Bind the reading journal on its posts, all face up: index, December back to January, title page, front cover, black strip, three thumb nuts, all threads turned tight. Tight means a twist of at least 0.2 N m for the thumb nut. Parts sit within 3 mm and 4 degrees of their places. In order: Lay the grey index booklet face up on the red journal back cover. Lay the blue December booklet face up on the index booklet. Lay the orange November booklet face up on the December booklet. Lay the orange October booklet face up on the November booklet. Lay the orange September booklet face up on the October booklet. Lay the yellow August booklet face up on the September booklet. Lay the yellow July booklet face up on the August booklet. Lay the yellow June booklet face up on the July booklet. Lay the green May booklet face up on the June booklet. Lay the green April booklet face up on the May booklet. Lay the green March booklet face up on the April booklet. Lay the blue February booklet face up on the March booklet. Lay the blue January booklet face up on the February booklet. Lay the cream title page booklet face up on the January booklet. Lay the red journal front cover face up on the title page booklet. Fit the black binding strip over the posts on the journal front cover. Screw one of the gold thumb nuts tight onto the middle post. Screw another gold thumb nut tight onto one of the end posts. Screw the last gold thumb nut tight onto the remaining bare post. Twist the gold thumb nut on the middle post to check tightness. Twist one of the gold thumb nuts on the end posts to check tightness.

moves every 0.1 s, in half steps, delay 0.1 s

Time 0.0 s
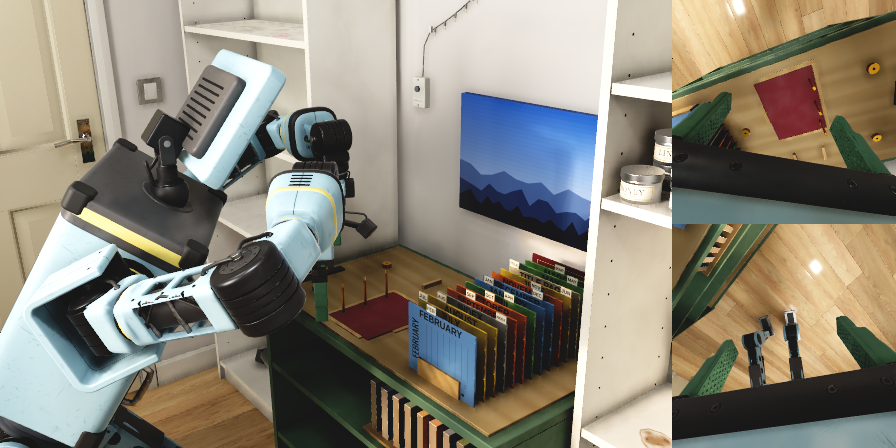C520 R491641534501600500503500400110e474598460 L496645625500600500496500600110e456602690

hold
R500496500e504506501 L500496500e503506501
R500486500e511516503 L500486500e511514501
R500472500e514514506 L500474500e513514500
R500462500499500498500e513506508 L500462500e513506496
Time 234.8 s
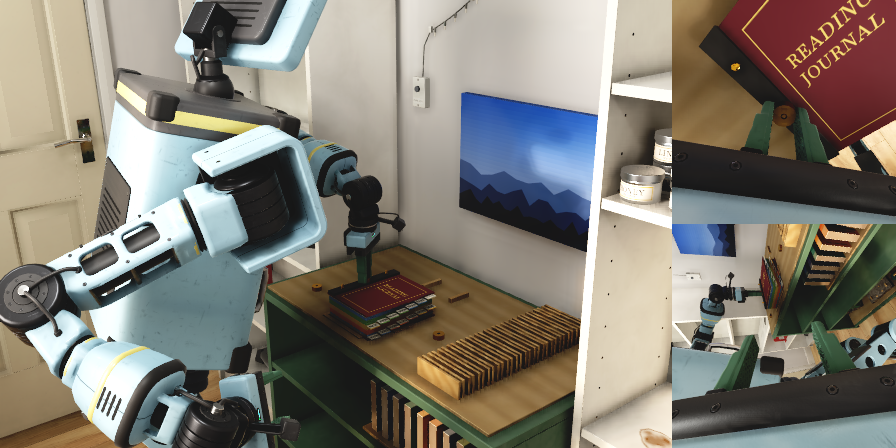C520 R475660493536531588515591462060e394611479 L512684651500600500452500412025e457600696

L500500500500584500500
L500500500500582500500
L500500500500576500513
L500500500500548500500
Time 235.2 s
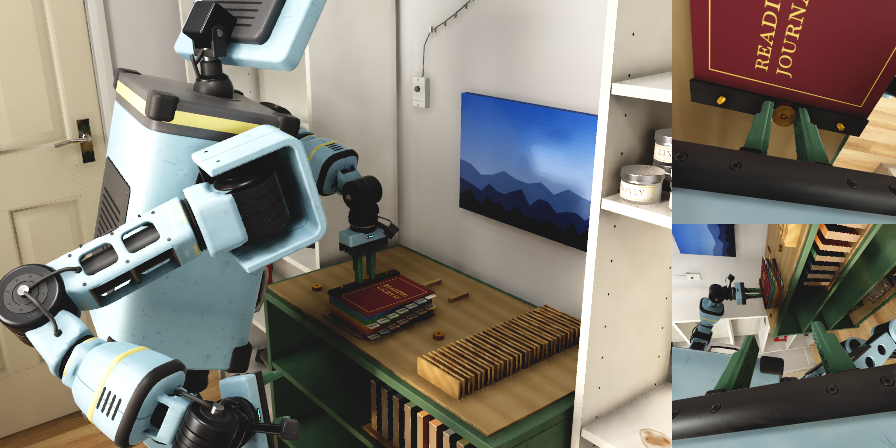C520 R475660493536531588515591462060e394611479 L512684651500600500411500455024e457597695

hold
hold
L500496500
L499480503
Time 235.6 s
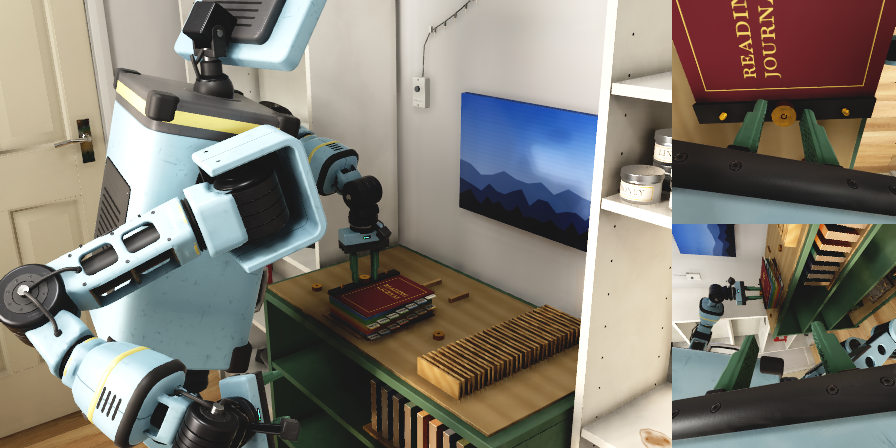C520 R475660493536531588515591462060e394611479 L512684651500600500405500468038e458597695

L490464509500494500500
L464470532500460500500e457478528
L438488555500424500500e427486540
L426508565500410500500
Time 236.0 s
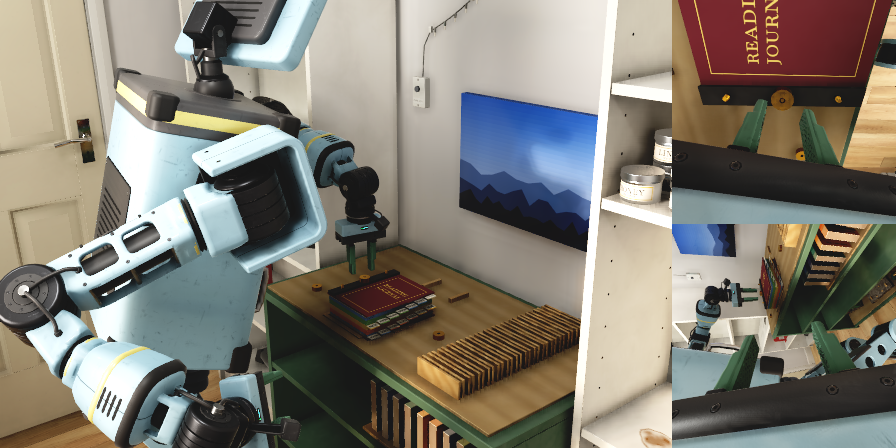C520 R475660493536531588515591462060e394611479 L506679656500600500413500450038e448594701

L425520568500406500500
L426530565501406502500
L431532562500406500500
L438528555500406500500e426506513
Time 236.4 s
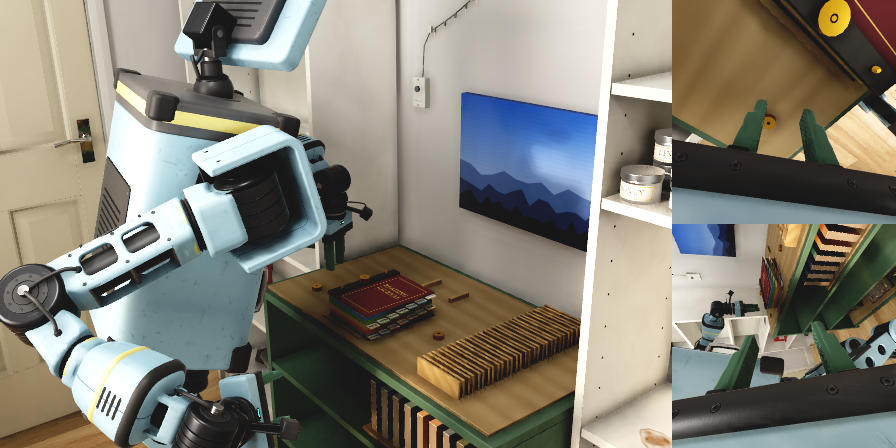C520 R475660493536531588515591462060e394611479 L490683670500600500467500406038e428596707

L449522545500414500500e444500507
L471514526500446500500
hold
hold
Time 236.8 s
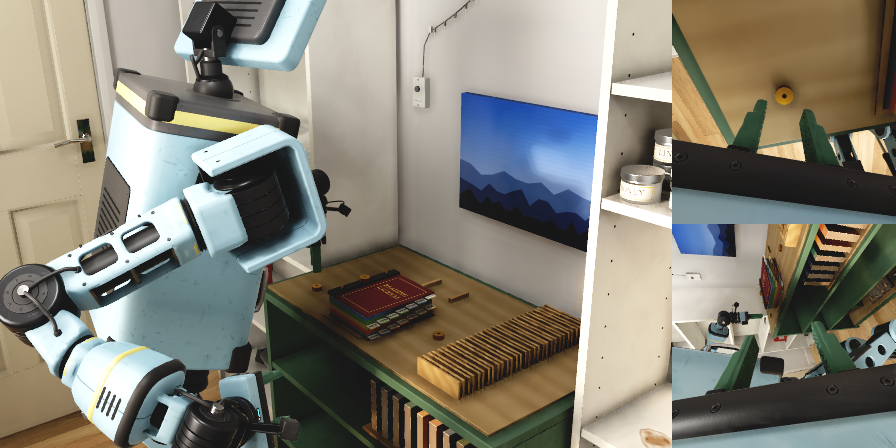C520 R475660493536531588515591462060e394611479 L481687678500600500517500401038e420597708

L502500499501500502500
hold
L500500500500500500500
L500502500
